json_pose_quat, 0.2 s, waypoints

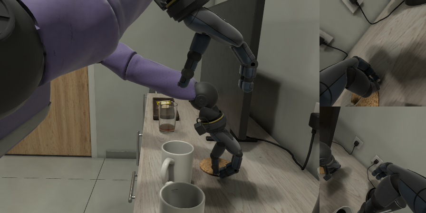R 494 54 291, 0 0 -100, 100 0 0, 83, tips 17 -11 104, 26 92 107, 7 92 107. L 573 233 24, -20 9 -98, -97 15 21, 0, tips 17 -30 106, 26 -46 106, 7 -46 106. Camera 394 -367 371, 3 96 -29, 100 -2 3
{"right": {"position": [0.494, 0.054, 0.291], "rotation": [0.000, -0.707, -0.707, 0.001], "gripper": 0.083, "thumb": [0.017, -0.011, 0.104], "index": [0.026, 0.092, 0.107], "middle": [0.007, 0.092, 0.107]}, "left": {"position": [0.573, 0.233, 0.024], "rotation": [0.047, 0.645, -0.757, -0.097], "gripper": 0.000, "thumb": [0.017, -0.030, 0.106], "index": [0.026, -0.046, 0.106], "middle": [0.007, -0.046, 0.106]}}

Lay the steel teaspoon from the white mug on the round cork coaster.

{"right": {"position": [0.494, 0.055, 0.291]}, "left": {"position": [0.572, 0.233, 0.024], "gripper": 0.015, "thumb": [0.017, -0.020, 0.105], "index": [0.026, -0.059, 0.106], "middle": [0.007, -0.055, 0.106]}}
